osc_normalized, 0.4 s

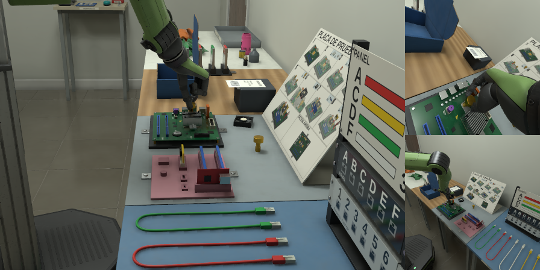R 377 -354 871, -2 0 -100, 98 18 -2, 0, tips 3 37 124, 29 59 125, 7 45 69, -10 41 61. Base. Camera -95 -1434 1273, 39 83 -39, 91 -42 2

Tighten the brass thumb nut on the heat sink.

[0.000, 0.000, 0.000, 0.000, 0.000, 0.000, 1.00, 0.023, 0.002, -0.020, -0.028, 0.001, -0.007, 0.000, 0.000, 0.000, 0.000, 0.000, 0.008, 0.000, 0.000, 0.000]
